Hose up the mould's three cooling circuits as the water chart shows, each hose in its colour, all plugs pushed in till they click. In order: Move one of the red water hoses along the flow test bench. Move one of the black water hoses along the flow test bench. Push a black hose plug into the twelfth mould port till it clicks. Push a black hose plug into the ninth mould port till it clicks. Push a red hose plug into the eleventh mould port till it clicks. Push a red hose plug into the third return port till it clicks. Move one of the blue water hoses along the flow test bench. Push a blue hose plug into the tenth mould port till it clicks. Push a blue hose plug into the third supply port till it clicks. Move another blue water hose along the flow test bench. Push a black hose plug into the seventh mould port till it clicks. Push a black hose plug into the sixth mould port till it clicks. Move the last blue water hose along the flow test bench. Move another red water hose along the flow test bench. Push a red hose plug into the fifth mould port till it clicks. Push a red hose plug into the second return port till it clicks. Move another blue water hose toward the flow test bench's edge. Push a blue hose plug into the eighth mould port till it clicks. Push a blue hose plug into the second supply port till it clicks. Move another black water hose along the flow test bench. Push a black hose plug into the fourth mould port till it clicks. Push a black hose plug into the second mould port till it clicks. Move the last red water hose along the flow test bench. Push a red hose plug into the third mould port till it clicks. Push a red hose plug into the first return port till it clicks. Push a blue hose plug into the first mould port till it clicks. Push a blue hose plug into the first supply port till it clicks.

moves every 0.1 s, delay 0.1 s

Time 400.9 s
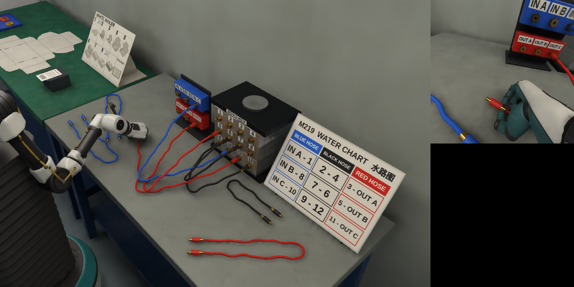C540 R414790613483591537591500542004t518533606i518559608m507544574r490540566l478539559e353767522

Rt501514492i503487491m500500497r500500497
Rt501512494i502490494m500500497r500500497l501500497
Rt500507497i501492497m500500497r500500497
Rt500506498i501493498m500500497r500500497l501500498
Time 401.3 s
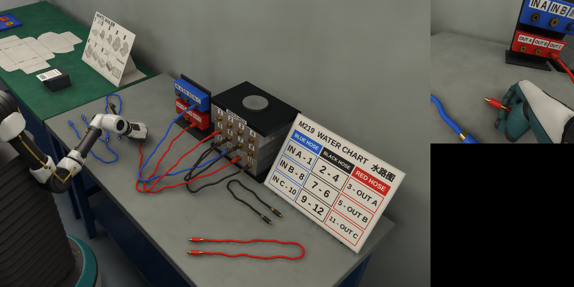C540 R414791613483591537591500542000t518535605i519557606m507544570r490540562l479539556e353767522

Rm500500497r500500497l500500498
Rt500507497i501492497m500500497r500500497l500500498
hold
Rt501508496m500500497r500501497l500501498
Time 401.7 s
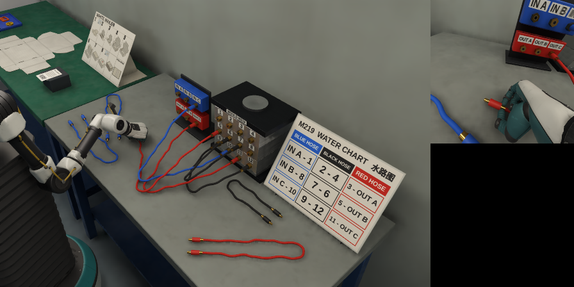C540 R414791613483591537591500542000t518535606i519556607m507544566r490540559l479539554e353767522

R500493500
R502484501
R508477502500504500500i502492496m500501498r500501499l500501499
R515476503501509501500
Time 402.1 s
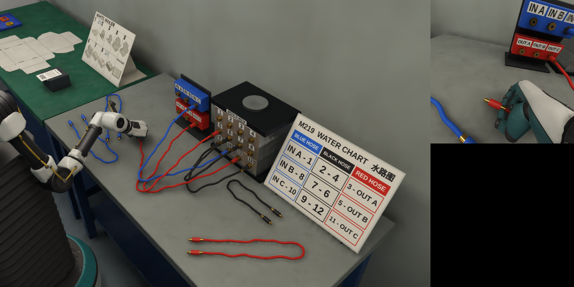C540 R416786613484591538592500540000t518535606i519556608m507544564r490541557l478541552e355766523

R520479504501514501500
R521485504501517500500r499501499l500501499
R521490504501518500500t500510495i500491495
R520492504502518500500t501511494i501489494r500502499
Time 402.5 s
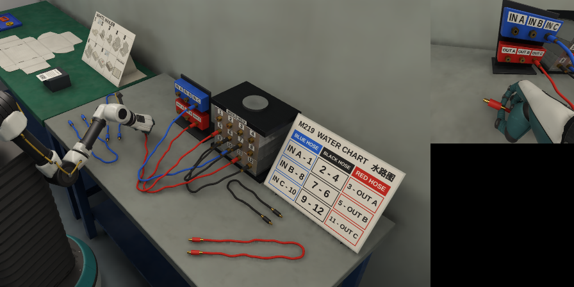C540 R425780615492590542598500518000t518535606i519556608m507545563r490542556l478542551e358765530

R520494504502518500500t501510495i502490495
R520495504502518499500t501509496i502492496
R519495502501518499500t500511495i501490495
R518495501501518499500t500510495
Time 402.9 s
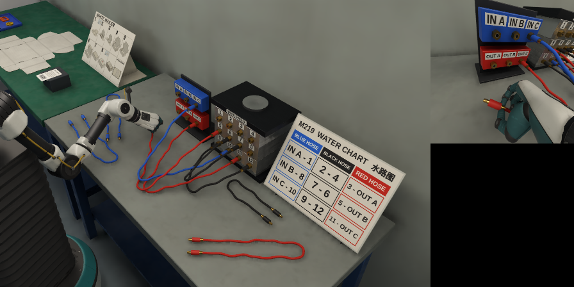C540 R435778616503589545600500492000t518535606i519556608m507545563r490543556l478542551e359763538

R517495500502518499500
R516495499502518499500t501509496i502491496
R515494497501518499500
R515494496501519499500i502491495
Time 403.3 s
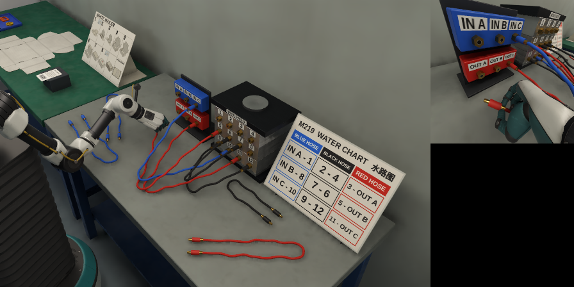C540 R443776616516588545594500467000t518535607i519555608m507545563r490543556l478542551e360760545

R514494494502519499500
R514493492502518499500
R514493489501518499500
R514494488501518499500
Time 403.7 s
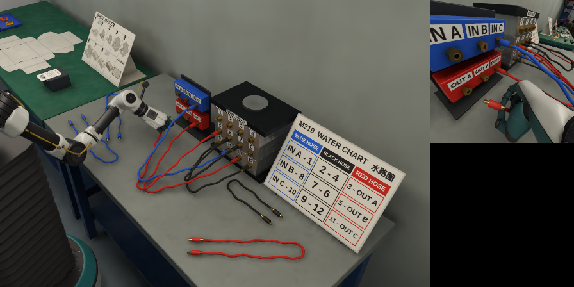C540 R450775613528587541582500443000t518535607i520555608m507545563r490543556l478542551e363757551

R514496491501517499500
R515498496501515499500
R513500500500511499500
R510501503500506499500
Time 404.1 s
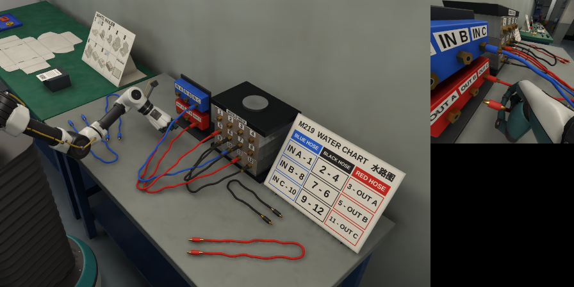C540 R457774610538586535568500427000t517535607i520555608m507545563r490543556l478542551e366752556

R507502504
R504500503500501500500
R501499501500501500500
hold
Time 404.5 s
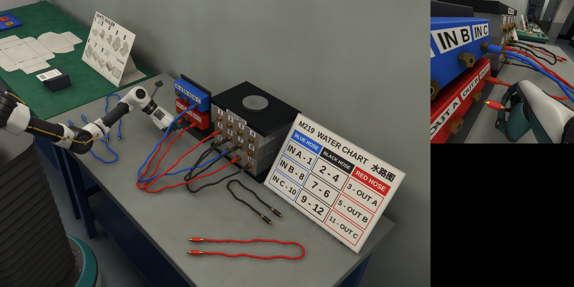C540 R459776611539586534566500425000t517535607i520555608m507545563r490543556l478542551e367750559

R499498500
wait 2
R502500500500502500500
R505501501500504500500
R506500502500504500500
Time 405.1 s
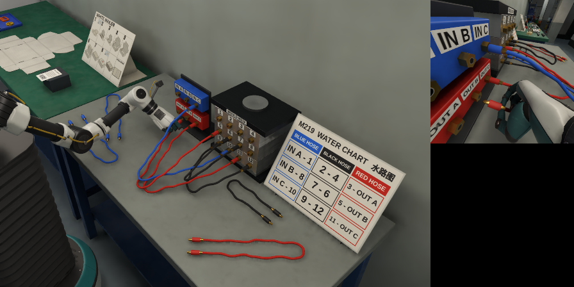C540 R460776612539586533564500424000t517535607i520555608m507545563r490543556l478542551e368748560

R504499503
hold
R499498500
hold
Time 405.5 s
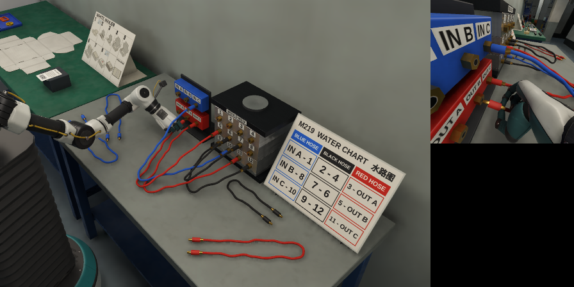C540 R462777613540586532563500422000t517535607i520555608m507545563r490543556l478542551e369747562

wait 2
R498497499
R498497498
R499497499
R501497501
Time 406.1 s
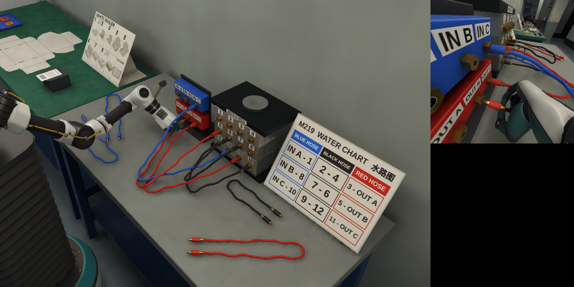C540 R462776612540586532563500422000t517535607i520555608m507545563r490543556l478542551e369747562

R501497502
R501496502
R502497503
R502497503
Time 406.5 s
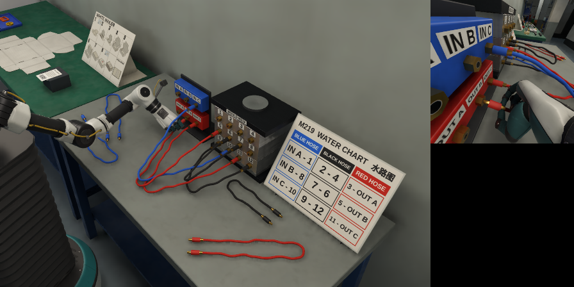C540 R463776613540586532562500422000t517535607i520555608m507545563r490543556l478542551e370745563

R501494503t502511495i501490495
R500490504t502512493i501489493
R499488504t503514492i502487492
R499488505t503516491i501485490
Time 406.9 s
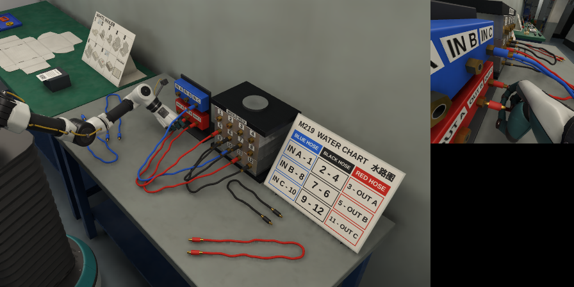C540 R463774613540586531562500422000t517536606i522556608m507545563r490543556l478542551e370745563

R499490505t503517490i500483489
R499493504t504518489i503482488
hold
Rt504518489
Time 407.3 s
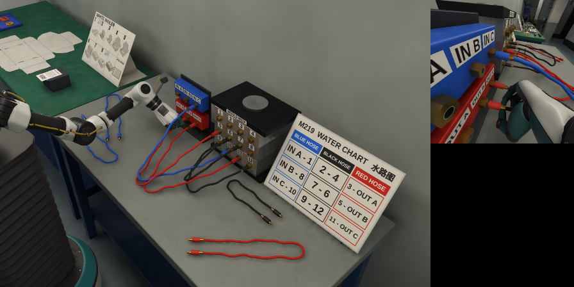C540 R463773614540586531562500422000t516536606i519556608m507545563r490543555l478542551e370744564

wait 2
R499495503
R498494504
R499494507
R501494509
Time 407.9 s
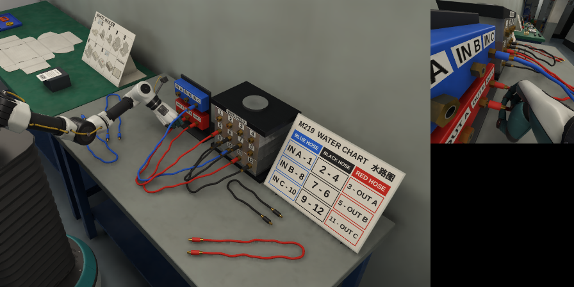C540 R463773614540586531562500422000t516536606i519556608m507545563r490543555l478542551e370743565

R503494510
R504494512
R505494513
R505494512
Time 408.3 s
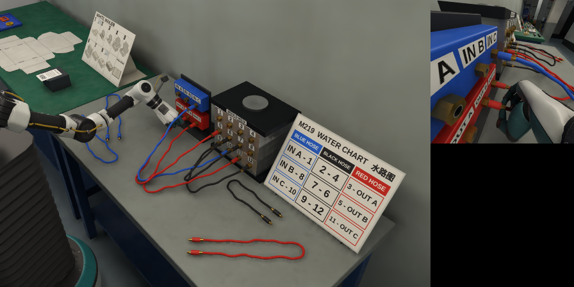C540 R464773616540587531562500421000t516537606i518557608m507545563r490543555l478542551e371741567

R504494512
R504494511
R503494507
R501495503
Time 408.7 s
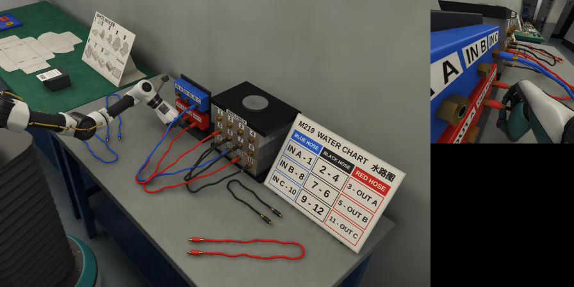C540 R464773616540586531561500421000t516537606i518557608m507545563r490543555l478542551e371741567

R501495503501499499500
hold
hold
R500496503
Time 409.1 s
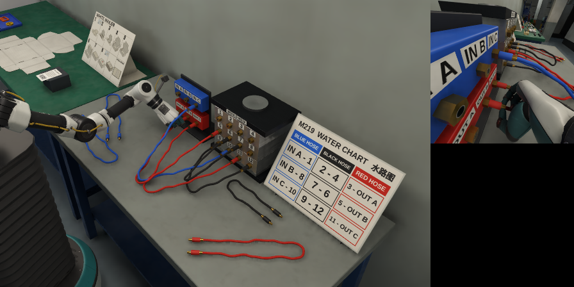C540 R464773616540586531562500421000t516537606i518557608m507545563r490543555l478542551e371742567

R499497501t503511493i503487492m500500503r499499502l500499501
Rt502500498i500500497m499499506r500498506l501498505
R498496500t501492500i499510499m499499510r500499506l500499506
R493488496t501490502i499511500r500498508l501498507
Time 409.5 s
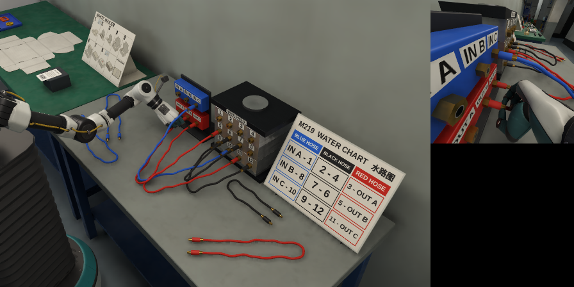C540 R464773616540586532562500422002t517535605i518561607m506544569r490541560l478540555e370742566

R489480491500498500500t501489503i499510500m500500505r500499507
R487479488499493501500t500495500i499503500r500499504
R486483487499487501500t500499499
R484487487498482502500i500498500
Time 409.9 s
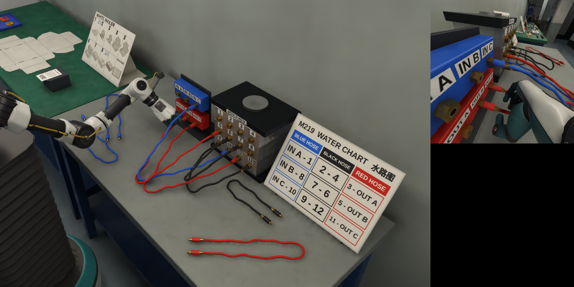C540 R459766612536586535569500428016t517526607i517569607m506543574r490540566l479539559e369748559

R484489487497480502500
R486492488497479502500
R487494489497479502500
R488495490497479502500
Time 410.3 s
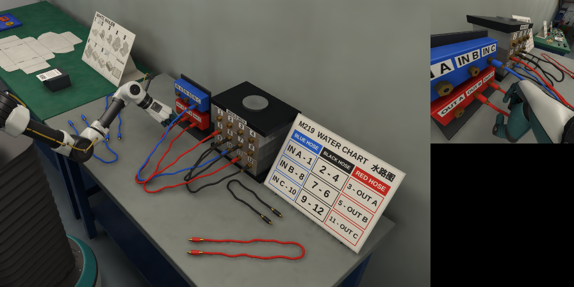C540 R453763607522589540588500452015t517526606i517568607m506543574r490540566l479539559e370754546

R488495490497479501500
R488496491497479501500
R488496491497479501500
R489496491497478501500
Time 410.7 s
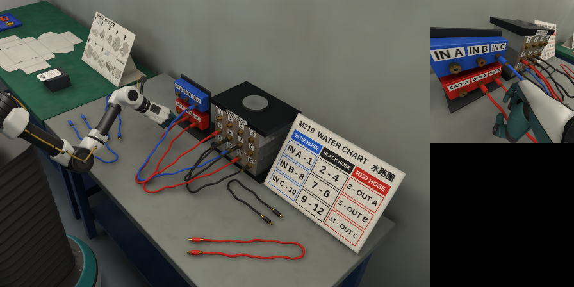C540 R448762604508591540598500480015t517526606i517568607m506543574r490540566l479539559e373756533

R489497491497479500500
R489497492496479500500
R490497493496479500500
R490497493497479500500
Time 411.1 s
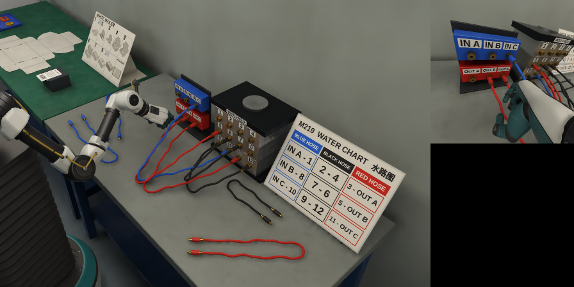C540 R443762600496593536599500512015t517526606i517568607m506543574r490540566l479539559e379752519

R489498493497479500500
R489497493497479499500
R489497493497479499500
R490497494497479499500
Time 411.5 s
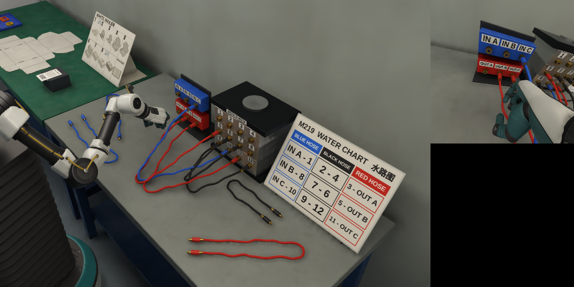C540 R439762597487595529591500541015t517526606i517568607m506543574r490540566l479539559e385744506

R490497495497479499500
R490498495498479498500
R490498495498479498500
R490498495498479498500
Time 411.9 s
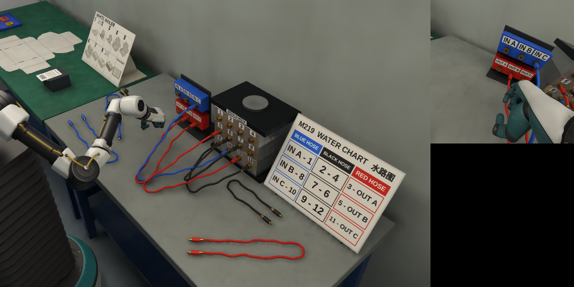C540 R434761594482596520574500567015t517526606i517568607m506543574r490540566l479539559e391734497

R490497495498479498500
R490498495498479497500
R490498496498479497500
R490498497498479497500
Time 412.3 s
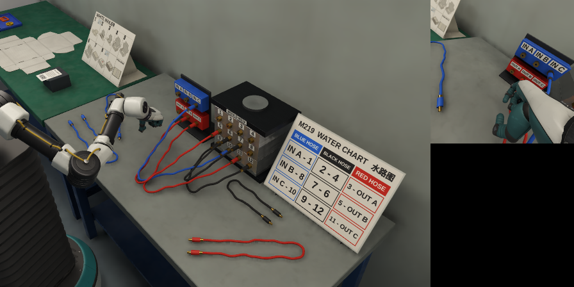C540 R431761592481598511550500587015t517526606i517568607m506543574r490540566l479539559e395725492

R489498497499479497500
R490498497499479497500
R490498498499479497500
R492498500499479497500
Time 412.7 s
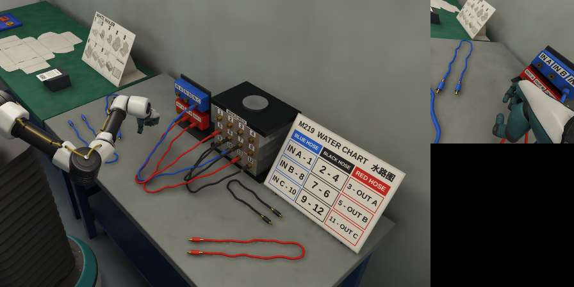C540 R426761590484599503518500598015t517526606i517568607m506543574r490540566l479539559e396723493

R494498503500479497500
R498499507500479496500
R502499510500479496500
R505498512500479497500
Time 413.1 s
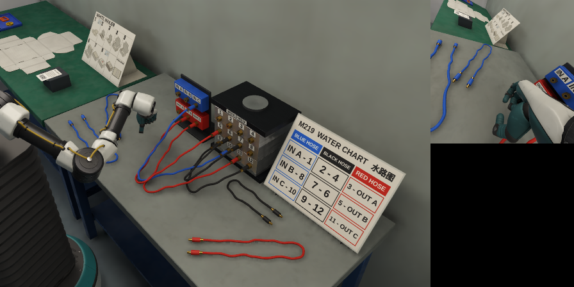C540 R426761592488599499491500600015t517526606i517568607m506543574r490540566l479539559e395731503

R507498513500479497500
R508498514501479496500
R509498514501479496500
R510498515501480496500
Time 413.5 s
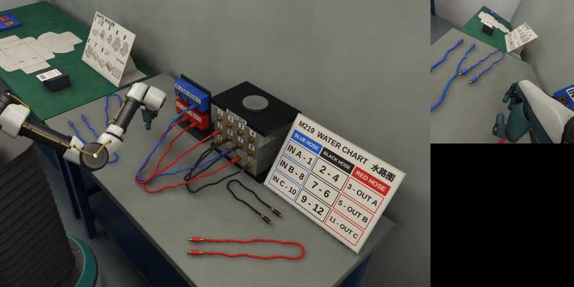C540 R431761598493600498461499592015t517526606i517568607m506543574r490540566l479539559e394736522

R512498516501482497500
R513498516501488498500
R512498515500494499500
R506498509500498499500
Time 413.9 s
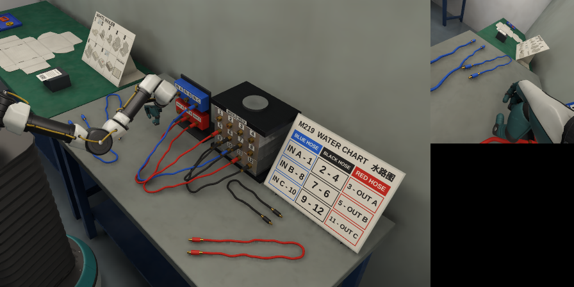C540 R436761605496600498445499583015t517526606i517568607m506543574r490540566l479539559e394732540

R501498503
hold
hold
hold
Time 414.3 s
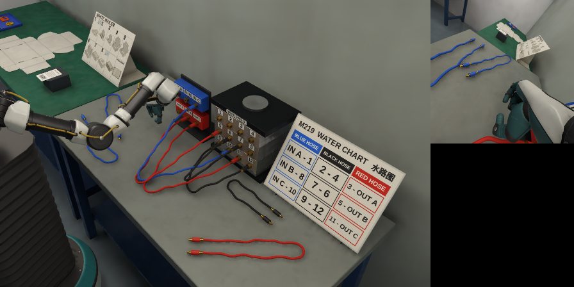C540 R437761606496600498445500583015t517526606i517568607m506543574r490540566l479539559e394732542

hold
B501501503
B502503513
B504506527
B506510541
